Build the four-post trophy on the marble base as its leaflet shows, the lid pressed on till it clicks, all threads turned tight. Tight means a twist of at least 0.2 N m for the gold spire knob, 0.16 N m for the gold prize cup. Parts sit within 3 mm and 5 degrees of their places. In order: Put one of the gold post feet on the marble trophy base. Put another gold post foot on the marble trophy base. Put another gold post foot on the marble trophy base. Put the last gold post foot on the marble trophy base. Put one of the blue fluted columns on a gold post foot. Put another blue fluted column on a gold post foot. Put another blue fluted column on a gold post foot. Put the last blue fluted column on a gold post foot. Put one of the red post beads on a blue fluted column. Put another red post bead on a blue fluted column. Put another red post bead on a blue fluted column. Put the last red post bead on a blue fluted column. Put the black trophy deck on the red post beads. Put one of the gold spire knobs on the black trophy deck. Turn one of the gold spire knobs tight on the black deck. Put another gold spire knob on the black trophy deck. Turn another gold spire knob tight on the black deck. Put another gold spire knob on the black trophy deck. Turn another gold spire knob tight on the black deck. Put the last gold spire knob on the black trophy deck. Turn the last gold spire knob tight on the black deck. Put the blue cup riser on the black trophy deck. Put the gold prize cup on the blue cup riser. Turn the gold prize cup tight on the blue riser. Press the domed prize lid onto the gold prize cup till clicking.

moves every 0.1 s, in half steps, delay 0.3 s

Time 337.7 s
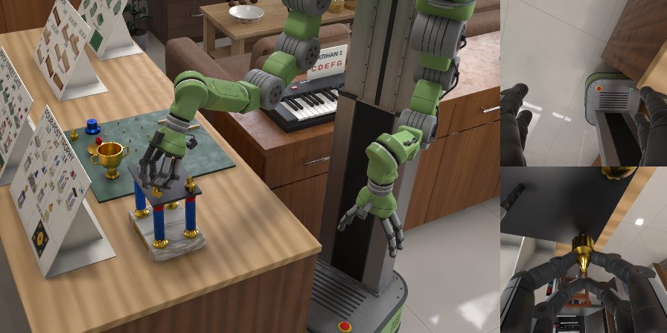C535 R446735560464584460572498431012t518487646i518514646m482506646r482495646e515708641 L584758545500600500422500562126t518574647i518426647m482426647r482574647e619718610

R501506502
hold
hold
hold
R500500502t500506497i499490496m500490495r500510495
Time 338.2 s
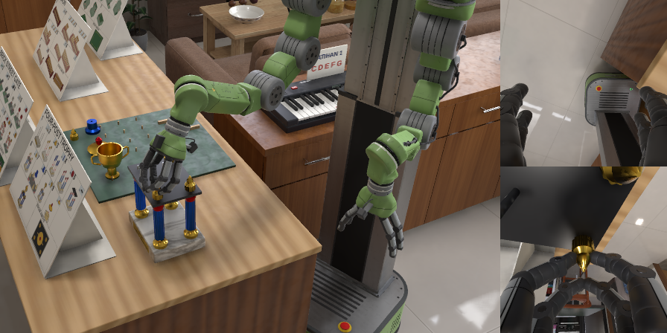C535 R446737560464584460572498431012t518487646i518514646m482506646r482495646e515709641 L584758545500600500422500562126t518574647i518426647m482426647r482574647e619718610

R500498502t500500501i500499500m500499500r500501500
Rt500499500i500501500m500501500r500499500
Rt500498500i500502500m500501500r500499500
Rt500498499m500502499r500498499
Rt500497500i500502500m500502500r500498500
Rt500491501i500509500m500512500r500488500
R501498502502498499500t500486501i500515500m500519500r500480500
R502500499515488495500t500489501i500511500
R501504494529474490500t500495500i500505500m500511500
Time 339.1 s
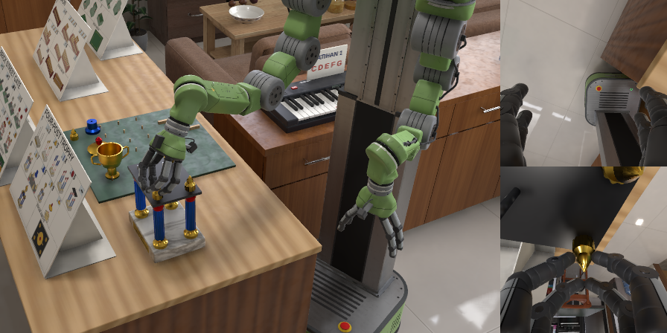C535 R446737560464584460572498431022t518481646i518519646m482511647r482490647e515709641 L584758545500600500422500562126t518574647i518426647m482426647r482574647e619718610

R500506490542462485500t500501500
R500508490548456478500t500501500i500499500
R502508490545454476500
R504508493539454474500
R509504498529448482500
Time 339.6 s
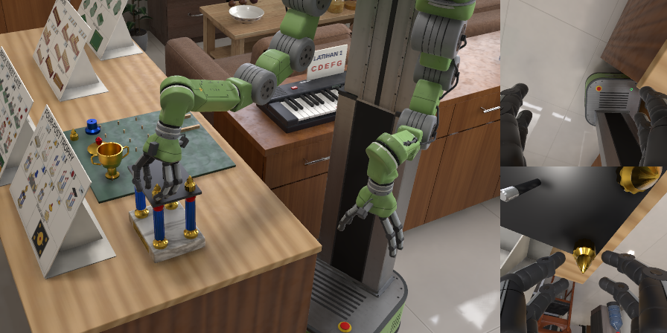C535 R446739558483597480588506453041t518472647i518529646m482527646r482473646e505695629 L584758545500600500422500562126t518574647i518426647m482426647r482574647e619718610

R512498501516436491500
R514498503505426497500
R514496503500424500500e504500499
R513498505500424500500
R511498507500424500500
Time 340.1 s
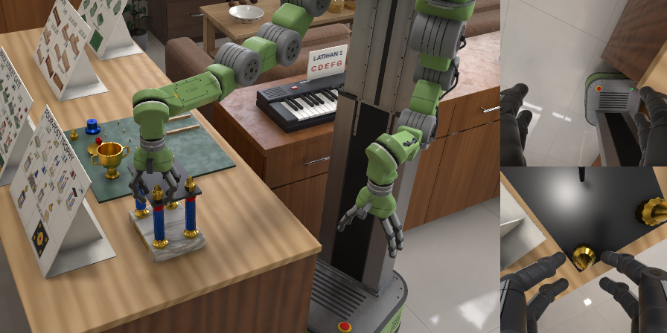C535 R449741557500600500600500508041t518472647i518528646m482528647r482472646e497677618 L584758545500600500422500562126t518574647i518426647m482426647r482574647e619718611

R512502509500424500500e509508506
R510500509500426500500e508514508
R510500511500426500500
R507498512500424500500
R507498514500424500500e504502509
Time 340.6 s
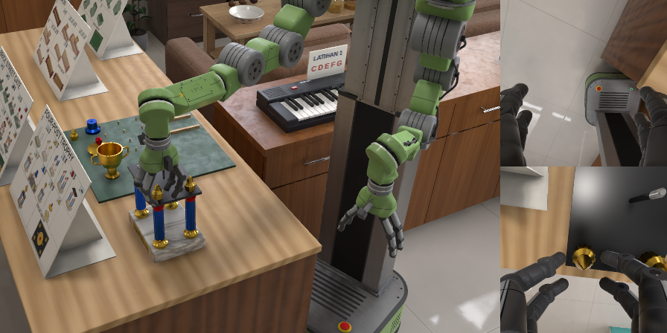C535 R452741559500600500569500572041t518472647i518528646m482528647r482472646e500679619 L584758545500600500422500562126t518574647i518426647m482426647r482574647e619718610

R505500514500424500500e504508509
R503500513500424500500
R501500515500424500500e501502506
R501500515500424500500e500506508
R499500514500426500500e499502506
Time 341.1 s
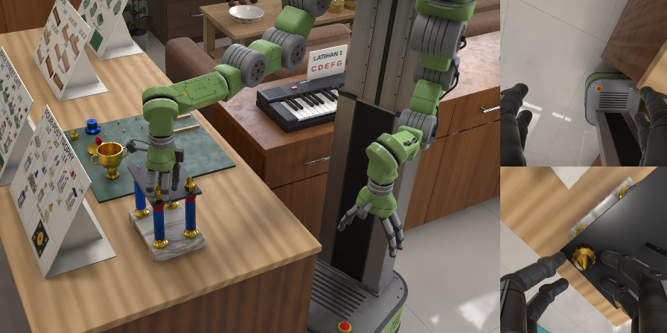C535 R453741561500600500504500600041t518472647i518528646m482528647r482472646e501680622 L584758545500600500422500562126t518574647i518426647m482426647r482574647e619718610

R497500514500426500500e497500503
R495500511500424500500e495502503
R493498511500424500500e494500501
R491498510500424500500
R492500508500434500500e494498501
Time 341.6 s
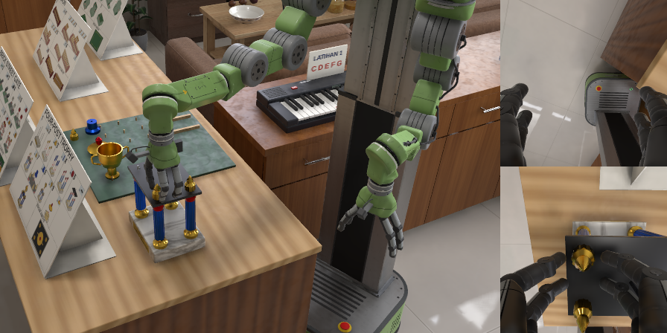C535 R452741565500600500437500577041t518472647i518528646m482528647r482472646e501682624 L584758545500600500422500562126t518574647i518426647m482426647r482574647e619718610

R495498505500450500500t500501500e494500499
R499498504500470500500t500506500i500494500m500494500r500506500
R501498502500488500500t500512500i500489500m500488500r500511500
Rt500511500i500488500r500511500
Rt500503499i500496499m500496499r500504499
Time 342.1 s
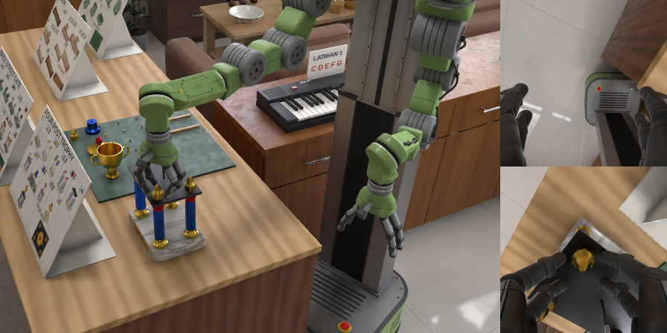C535 R450741566500600500406500534038t518474647i518527646m482527647r482473646e500681625 L584758545500600500422500562126t518574647i518426647m482426647r482574647e619718610

Rt500506497i500491497m500492497r500508497
Rt500511495i500484494m500486494r500514494
Rt500513495i500482493m500484494r500516494
Rt500514495i500481493m500487495r500513495
Rt500515495
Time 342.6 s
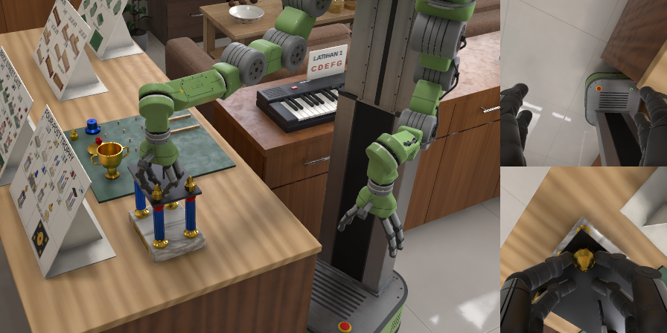C535 R450742566500600500406500533022t518481646i518519646m482512644r482488644e500681625 L584758545500600500422500562126t518574647i518426647m482426647r482574647e619718610

hold
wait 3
R506498499500546500500
R514500495500594500500
R514500491500610500500
R511500488500612500500
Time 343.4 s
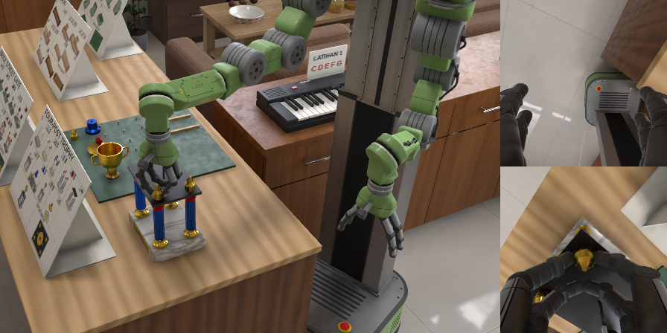C535 R450742566500600500407500538020t518482646i518519646m482506642r482494642e501682625 L584758545500600500422500562126t518574647i518426647m482426647r482574647e619718610

R509500486500612500500
R506500485500612500500
R501498486500610500500
R499498485500610500500i500480492
R495500486500612502500
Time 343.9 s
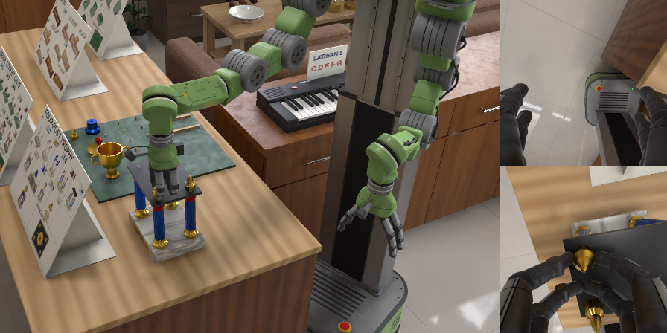C535 R453742562500600500486500599020t518483646i518519646m482506642r482494642e501686622 L584758545500600500422500562126t518574647i518426647m482426647r482574647e619718610

R493498488500612502500
R490498489500612500500
R487498493498610500500
R486498497498610500500
R486498499500612500500
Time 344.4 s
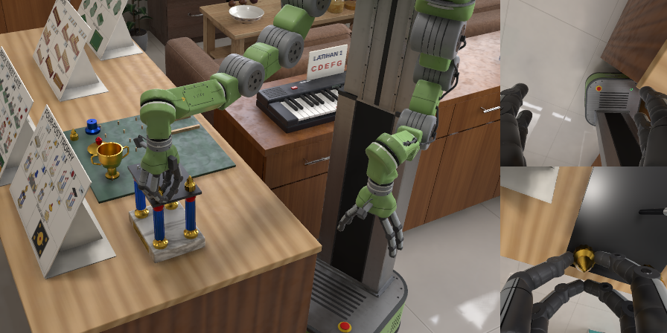C535 R451742558500600500580500561020t518483646i518519646m482506642r482494642e498686618 L584758545500600500422500562126t518574647i518426647m482426647r482574647e619718610

R485498503500612500500
R486498505500610502500
R488498509500612502500
R489498512500612500500
R492498515498610500500
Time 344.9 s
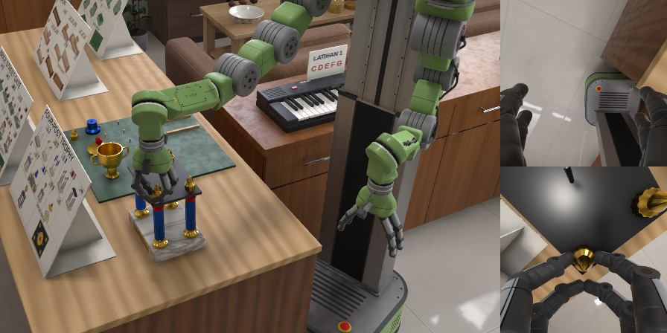C535 R447742558500600500592500460020t518483646i518519646m482506642r482494642e495685617 L584758545500600500422500562126t518574647i518426647m482426647r482574647e619718610

R494498515500610502500
R498498516500612500500
R502498517500612500500
R506498518500612500500
R509498516500612500500
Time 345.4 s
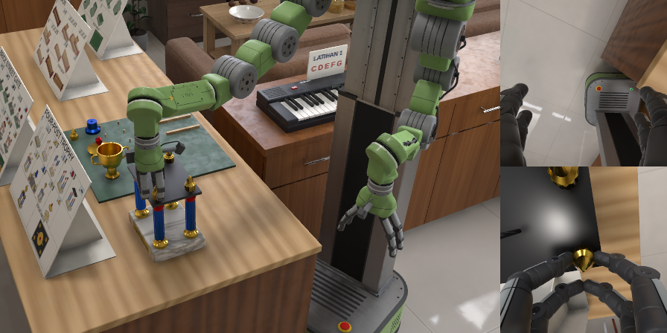C535 R444742561500600500511500401020t518482647i518518646m482506642r482494642e495689619 L584758545500600500422500562126t518574647i518426647m482426647r482574647e619718610

R511498515500612500500
R513498513500612502500
R516498510500612502500
R517498506500604500500
R512498503500564500500
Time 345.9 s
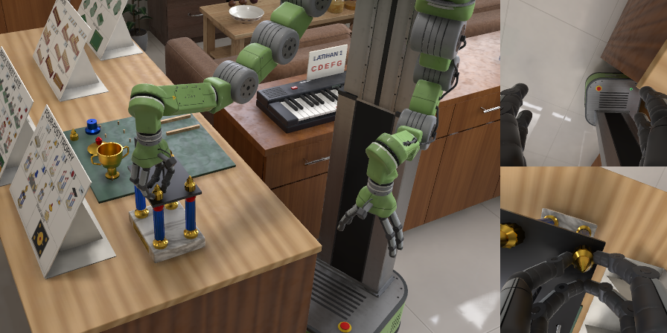C535 R446742565500600500419500442020t518482647i518518646m482506642r482494642e497695622 L584758545500600500422500562126t518574647i518426647m482426647r482574647e619718610

R506498501500522500500
R501498502
hold
Rt500511496i500486495m500495498r500505498
Rt500504499i500495499m500498500r500502500
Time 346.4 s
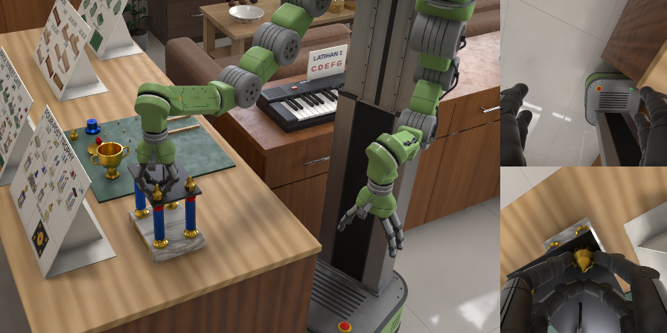C535 R448742566500600500400500499020t518482647i518518646m482506642r482494642e498697623 L584758545500600500422500562126t518574647i518426647m482426647r482574647e619718610

Rt500499500i500501500m500501500r500499500
Rt500499500i500501500m500501500r500499500
Rt500498500i500502500m500502500r500498500
Rt500498500i500502500m500502500r500498500
Rt500495500i500505500m500508501r500492501
Ri500504500m500512503r500489503
Rt500498499i500502500m500512503r500489503
Rm500509503r500491503
R501498502500492500500
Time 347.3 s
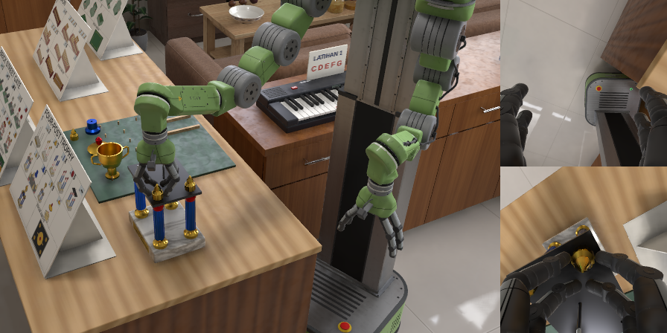C535 R448742566500600500400500498032t518476647i518524647m482514644r482486644e498697623 L584758545500600500422500562126t518574647i518426647m482426647r482574647e619718610

R494498501500452500500m500503501r500496501
R488498499500408500500m500502500
R485496494498388500500
R486496491498384500500m500501500
R490496489500384502500
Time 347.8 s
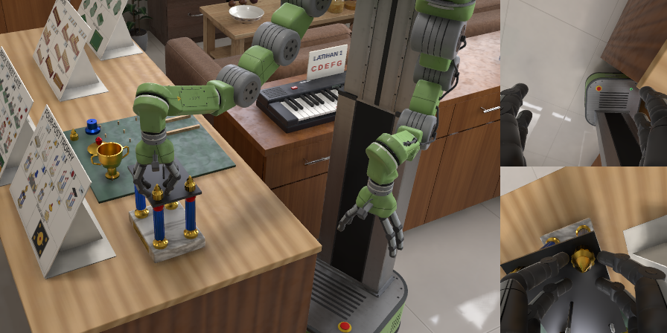C535 R447742566500600501407500463033t518476646i518524647m482523647r482477646e497695622 L584758545500600500422500562126t518574647i518426647m482426647r482574647e619718610

R494498488500384502500
R497498485500384500500
R502498484500384500500
R506498485500384500500
R509498486500384500500
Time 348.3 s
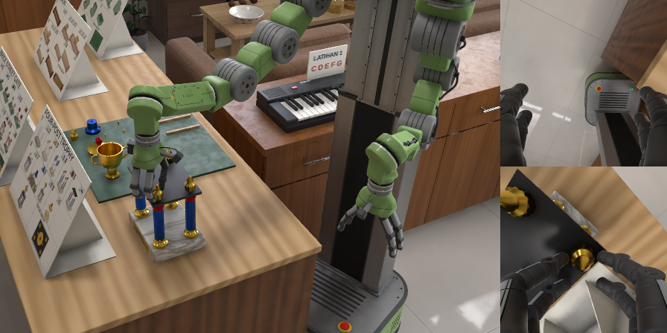C535 R444742562500600500491500400033t518476646i518524647m482524646r482476646e495689620 L584758545500600500422500562126t518574647i518426647m482426647r482574647e619718610

R513496487498384500500
R514498491498384500500
R516498493500384500500
R519498498500384500500
R520498503500384500500
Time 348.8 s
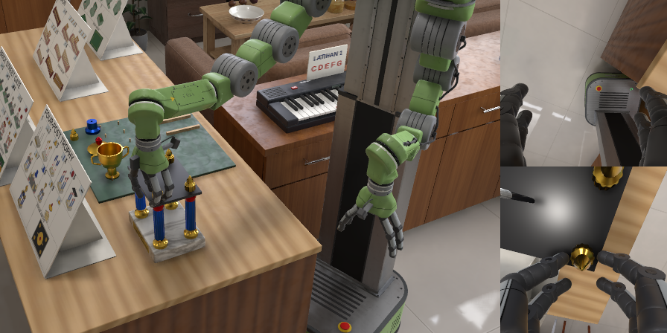C535 R446742558500600500585500448033t518476646i518524647m482524646r482476646e495685617 L584758545500600500422500562126t518574647i518426647m482426647r482574647e619718610

R519498505500384500500
R519498508500386500500
R518500512500384500500
R513498515500384500500
R510498519500384500500
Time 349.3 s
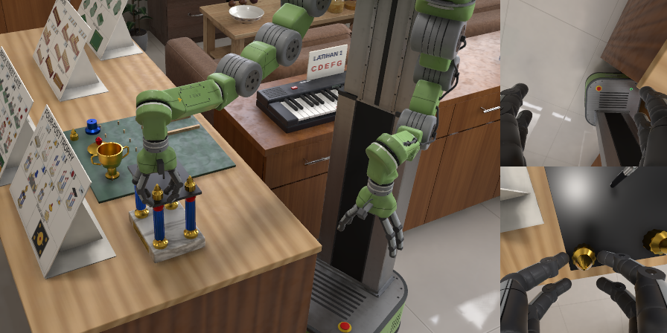C535 R451742558500600500585500553033t518476646i518524647m482524646r482476646e499686618 L584758545500600500422500562126t518574647i518426647m482426647r482574647e619718610

R508498520500384500500
R504500519500384500500
R497498520500384500500
R495498519500384500500
R492498517500384500500
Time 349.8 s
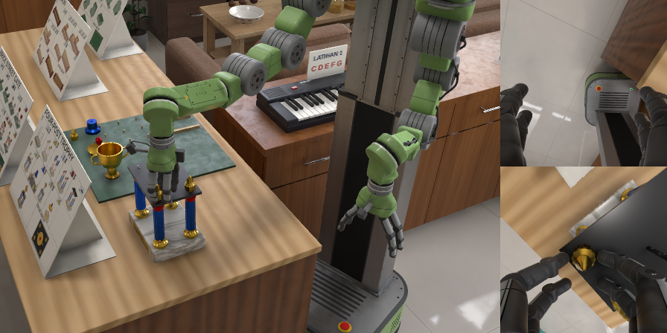C535 R453742562500600500491500600033t518476646i518524647m482524646r482476646e501687622 L584758545500600500422500562126t518574647i518426647m482426647r482574647e619718610

R489500514500384498500t501502500i500497500m500498500r500503500
R485500511500384500500t501501500i500497499
R486498509500392500500t500505499i500492498m500492498r500508498
R493498504500434500500t500503500i500496500m500496500r500504500
R498496501500478500500t500504501i500497501m500496501r500504501
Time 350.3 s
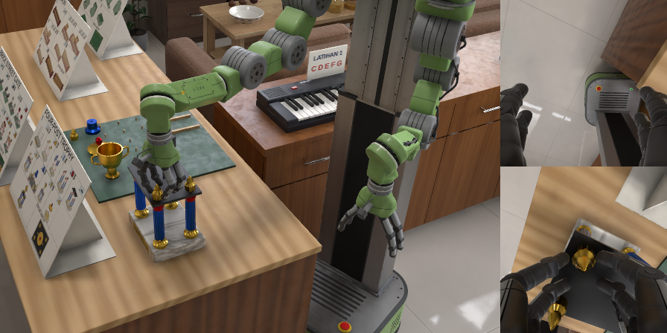C535 R450742566500600500407500536030t519477646i518522646m482522646r482478646e500682625 L584758545500600500422500562126t518574647i518426647m482426647r482574647e619718610

Rt500499501i500501501m500501501r500499501
Rt500504499i500493498m500494498r500506498
Rt500510496i500485494m500486494r500513494
R503498503500508500500t500513495i500481492m500483492r500517492
R510498500500548500500m500488494r500513494
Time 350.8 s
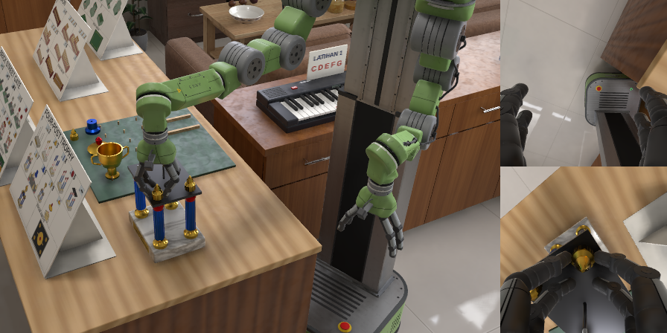C535 R449742566500600500400500507025t518479647i518520647m482517646r482483646e499680624 L584758545500600500422500562126t518574647i518426647m482426647r482574647e619718610

R517498498500592502500t500514495i500480492m500492497r500509497
R518498494500612502500
R517498490500616500500
R513498487500618500500m500492497
R509498486500618500500
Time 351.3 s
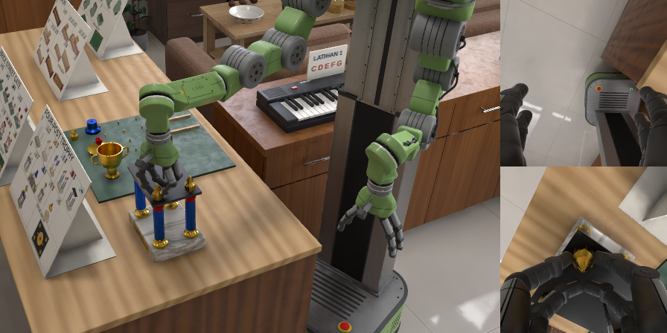C535 R451742565500600500421500561021t518481646i518518646m482506642r482494642e501684624 L584758545500600500422500562126t518574647i518426647m482426647r482574647e619718610

R506498485500616500500
R502498484500616500500
R500498484500616502500
R495498485500616502500
R491498488498616500500
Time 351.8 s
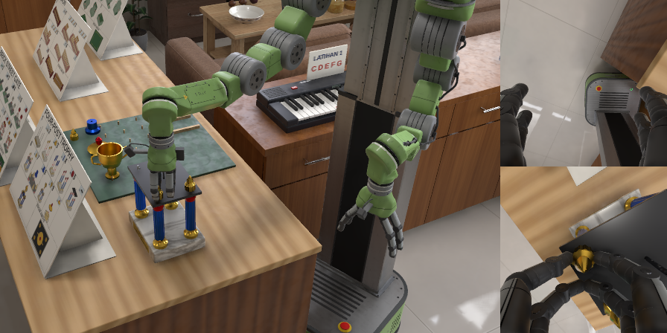C535 R453742561500600501520499598021t518482646i518518646m482506642r482494642e500687621 L584758545500600500422500562126t518574647i518426647m482426647r482574647e619718610

R488498489498616500500
R485498492500616500500
R484496496500616502500
R484498500500616502500
R485498505500616502500
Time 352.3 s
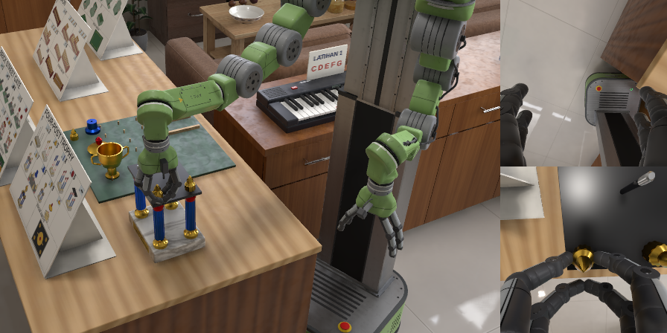C535 R450742558501600500596499526021t519482646i518518646m482506642r482494642e497686618 L584758545500600500422500562126t518574647i518426647m482426647r482574647e619718610

R486496509500616500500
R487498511500616500500
R489498514500616502500
R492496517500616502500
R495498519500616500500
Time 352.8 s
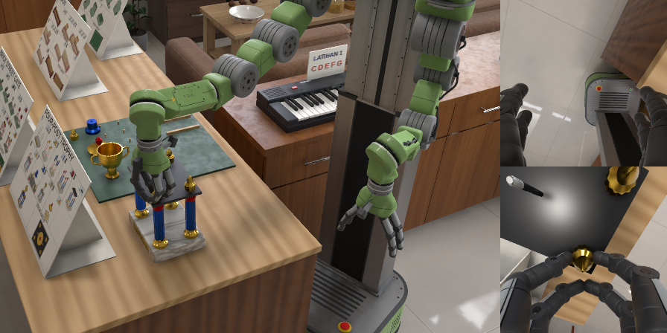C535 R445742559500600500567500426021t519481646i518518646m482506642r482494642e495686617 L584758545500600500422500562126t518574647i518426647m482426647r482574647e619718610

R500498518500616500500
R504498519500616500500
R508498518500618500500
R512498517500618500500
R515498514500616502500
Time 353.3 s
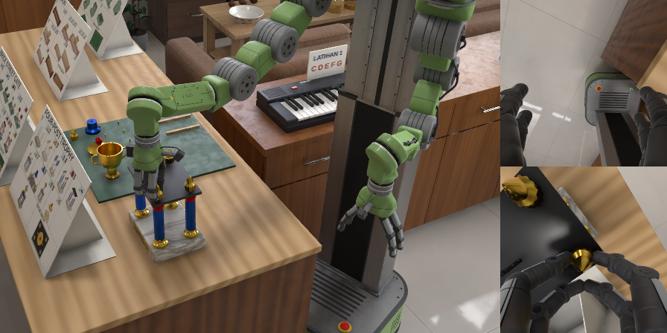C535 R444742563500600500464500407021t519481646i518517646m482506642r482494642e495691620 L584758545500600500422500562126t518574647i518426647m482426647r482574647e619718610

R518498510500616500500
R519498508500608500500
R511498505500566500500
R506498501500524500500
hold
